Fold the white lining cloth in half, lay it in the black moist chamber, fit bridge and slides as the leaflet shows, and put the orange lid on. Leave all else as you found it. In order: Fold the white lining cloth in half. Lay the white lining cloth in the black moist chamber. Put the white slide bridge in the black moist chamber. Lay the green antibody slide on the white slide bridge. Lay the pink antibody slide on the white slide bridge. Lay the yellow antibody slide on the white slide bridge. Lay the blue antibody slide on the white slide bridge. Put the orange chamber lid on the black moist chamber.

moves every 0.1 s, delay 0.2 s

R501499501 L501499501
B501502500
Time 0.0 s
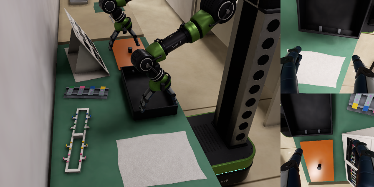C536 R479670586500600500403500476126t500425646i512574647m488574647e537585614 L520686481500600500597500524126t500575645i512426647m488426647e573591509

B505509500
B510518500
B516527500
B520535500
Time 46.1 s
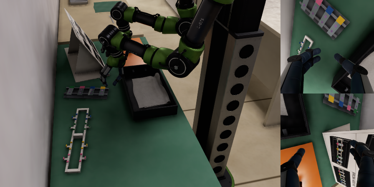C536 R465684589456589490413455482117t500432646i512566647m488567647e557633566 L463688521471594480577535554034t500526646i512475647m488475647e540632479

Rt500508502i500494501m500493501 L465510428508465494500
Rt500521502i500484502m500484502 L465510428508465495500
Rt500504500i500495500m500496500 L465510428508465496500
Rt500499498m500499499 L466510430508467497500
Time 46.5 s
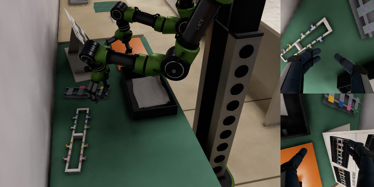C536 R465684589456589490413455482103t500440647i512559647m488559647e557633566 L452692498488597480551523583034t500527646i512475647m488475647e534631473

Rt500500499i500498499m500498499 L469509434508469498500
Rt500501499i500499499m500499499 L473508442508473499500
Rt500506500i500495500m500496500 L477507450507476500500
Rt500517499i500487500m500487500 L483505461505481500500
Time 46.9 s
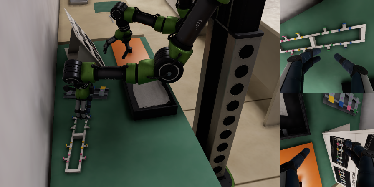C536 R465684589456589490413455482092t500445646i512554647m488554647e557633566 L442695478497599486522514597034t500527646i512475647m488475647e526628466

Rt500503500i500497500m500497500 L487504471503486500500
Rt500496500i500502500m500502500 L492501483502492501500
L496501491501496501500
hold
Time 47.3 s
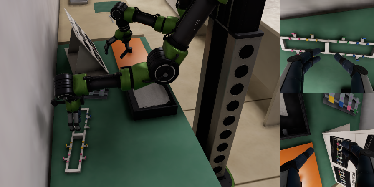C536 R465684589456589490413455482075t500455646i512546647m488546647e557633566 L435697463501600493497507600034t500527646i512475647m488475647e520625460

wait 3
L501499500
hold
hold
L501499501
hold
hold
Rt500501500i500499500m500499500 L503509502
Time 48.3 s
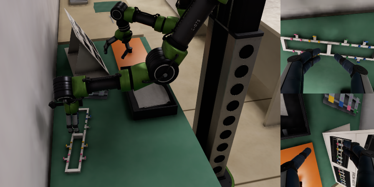C536 R465684589456589490413455482085t500449646i512550647m488550647e557633566 L434697461500600494495506600034t500527646i512475647m488475647e519625459

Rt500506500i500496500m500496500 L504518503
Rt500504500 L505526503
Rt500504500i500496500m500496500 L503527502500499500500
Rt500504498i500496498m500496499 L502524501
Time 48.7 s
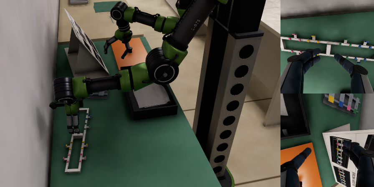C536 R465684589456589490413455482082t500450646i512549647m488549647e557633566 L435700462500600494495506600034t500527646i512475647m488475647e519625459

Rt500502500i500499500m500499500 L502518501
Rt500508500i500494500m500493500 L502511500500500500500
Rt500501499i500499499m500498499
L501501500
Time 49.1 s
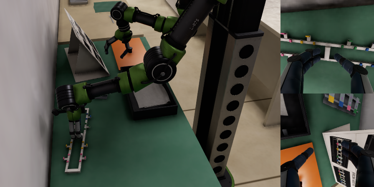C536 R465684589456589490413455482072t500455645i512544646m488545646e557633566 L435708463501600494494506600034t500527646i512475647m488475647e517623459

Rt500500495i500499495m500498495 Lt500495500i500504500m500505500
Rt500502500i500498500m500498500 Lt500494500i500505500m500506500
Rt500501497i500499497m500499497 Lt500494500i500505500m500506500
Rt500504499i500497499m500498499 Lt500494500i500505500m500506500
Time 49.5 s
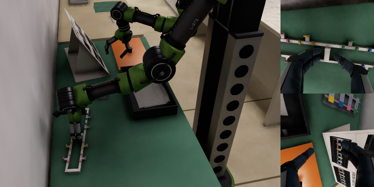C536 R465684589456589490413455482067t500458643i512541644m488541645e557633566 L435710463501600494494506600033t500525646i512476647m488476647e517623459

Rt500500498i500500498m500500498 Lt500494500i500505500m500506500
Rm500501499 Lt500494500i500505500m500506500
Lt500494500i500505500m500506500
Lt500494499i500505500m500501499
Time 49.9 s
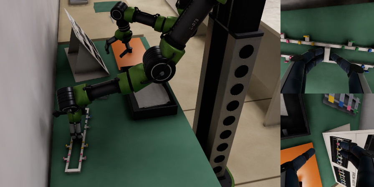C536 R465684589456589490413455482061t500461641i512539642m488539642e557633566 L435710463501600494494506600018t500518646i512482647m488484647e517623459

Lt500499499i500505500
Lt500495498i500503499m500506498
Lt500489496i500507497m500511497
Lt500483493i500511495m500515495
Rt500502496i500497496m500497496 Lt500483492i500512495
Rt500504500i500497500m500497500 L501498500
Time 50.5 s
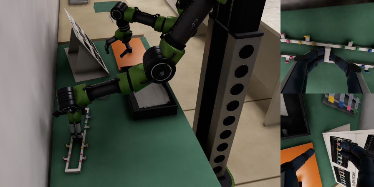C536 R465684589456589490413455482064t500459641i512540642m488540642e557633566 L435710463501600494494506600009t500513646i512486647m488487647e517623459

Rt500503496i500497496m500497496 L501497500m500514494
Rt500502500i500499500m500499500 L501496500
Rt500505498i500496499m500496499 L501493500
Rt500503493i500497493m500497493 L501487500
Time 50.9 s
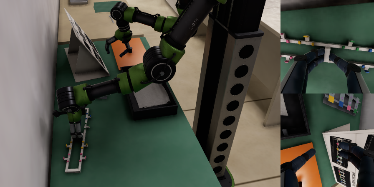C536 R465684589456589490413455482058t500462639i512537640m488537640e557633566 L435709463501600494494506600008t500512645i512487647m488487647e517623459

Rt500502493i500497493m500497493 L501480500
Rt500500496i500500496m500500496 L501475500
Rt500503499i500498500m500498500 L501475500
Rt500499500i500501500m500501500 L500482500
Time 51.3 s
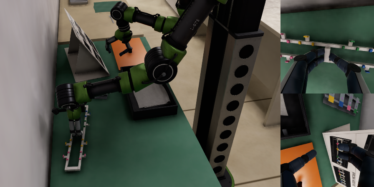C536 R465684589456589490413455482049t500466632i512533633m488533633e557633566 L435705463501600494494506600008t500512645i512487647m488487647e518624459

Rt500503499i500498499m500498499 L501490500
Rt500506497i500496498m500496498 L501496500
Rt500508497i500494498m500495498
Rt500497500i500501499m500501499
